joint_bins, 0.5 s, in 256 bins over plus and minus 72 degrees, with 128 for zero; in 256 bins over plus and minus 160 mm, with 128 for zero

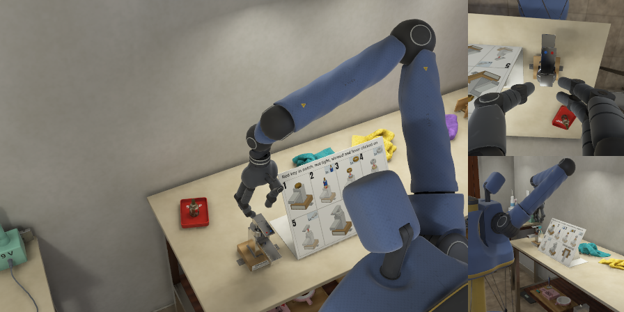R joints 140 24 -110 126 -64 37 110, 539 -16 233, -1 0 -100, 13 99 0, 41, tips 0 -33 177, 15 31 178, -15 31 178. Torso joints 523. Camera -303 623 1316, 64 -42 -64, -56 -83 -2

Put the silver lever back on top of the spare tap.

135 128 130 122 124 138 123 84 128 128 128 128 128 128 128 128 128 129
